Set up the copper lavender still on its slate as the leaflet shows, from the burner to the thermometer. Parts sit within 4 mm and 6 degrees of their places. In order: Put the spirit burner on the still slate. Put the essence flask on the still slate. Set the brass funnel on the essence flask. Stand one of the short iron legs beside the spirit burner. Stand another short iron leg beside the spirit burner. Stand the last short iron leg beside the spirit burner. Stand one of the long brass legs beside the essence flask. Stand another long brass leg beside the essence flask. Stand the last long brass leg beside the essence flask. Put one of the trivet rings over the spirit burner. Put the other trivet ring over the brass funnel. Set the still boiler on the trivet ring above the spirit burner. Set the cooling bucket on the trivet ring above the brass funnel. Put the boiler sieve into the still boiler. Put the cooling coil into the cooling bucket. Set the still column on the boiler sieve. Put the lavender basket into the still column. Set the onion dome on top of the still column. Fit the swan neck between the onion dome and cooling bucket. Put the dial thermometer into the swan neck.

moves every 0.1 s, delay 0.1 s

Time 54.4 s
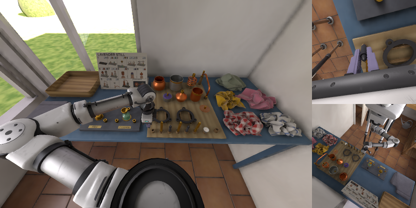C548 R487631334499600499502501600015e416566282

R447488509500500500500e491496463
R446492509e493499467
R446495509e495502472
R446496509e496504476
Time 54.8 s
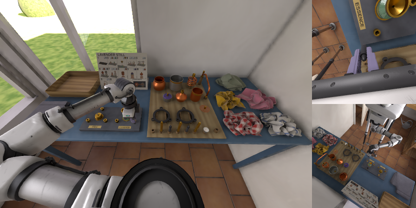C548 R465627337500600499502501600015e412565267

R445497509e497503479
R445498509e498502483
R445500508e498503485
R446500509e499503491
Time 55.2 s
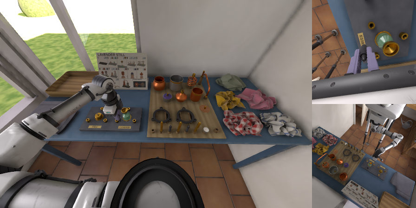C548 R443626341500600499502501600015e411567258

R445500509e499504493
R445501509e500503499
R446501509e500502502
R446501510e500502505
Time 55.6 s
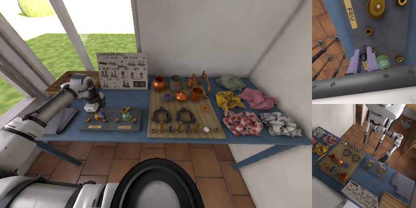C548 R420626345500600498502502600015e410568256

R446502510e500504508
R447504509e500507512
R452506508e501506511
R459507507e501505512
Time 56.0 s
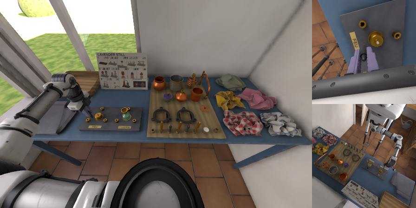C548 R399627348501600498502501600015e410570259

R472509505e501504509
R485510504
R494507502
hold
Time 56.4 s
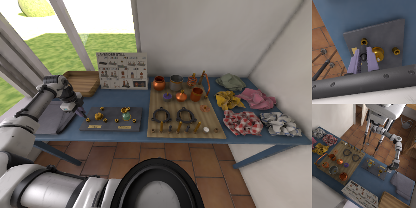C548 R388631350500600499502501600015e411572263

hold
hold
R501505500
R502510500
R502511500
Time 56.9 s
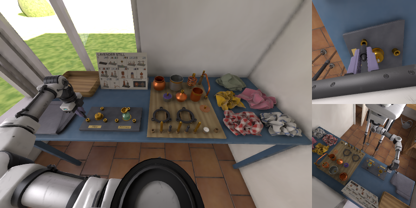C548 R388632350500600499502501600015e411572263

R501509500
R500508500
R500508500
R500507500
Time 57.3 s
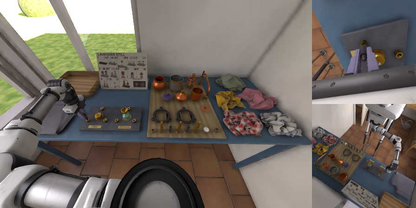C548 R389636350500600499502501600015e410575263

R501507500
R500505500
hold
hold
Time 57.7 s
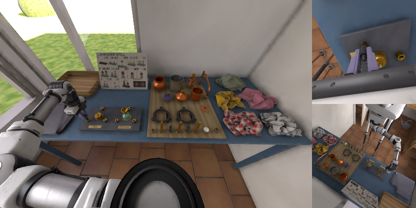C548 R389638350500600499502501600015e410576263

R500502500500500500515
hold
hold
hold
R500500500
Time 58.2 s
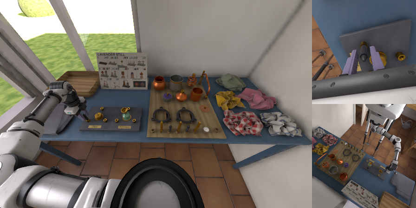C548 R389639350500600499502501600030e410576263

hold
R500495500
R500486500
R506476499e500486499
R516469498e500482495
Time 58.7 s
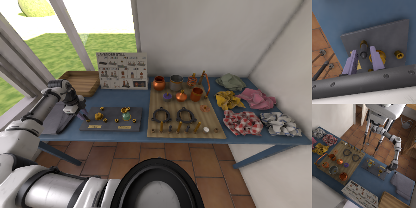C548 R389635350500600499502501600030e410576263

R530470496500500500506e500483491
R545478494e500487488
R555486493e500491488
R558490492e500492489
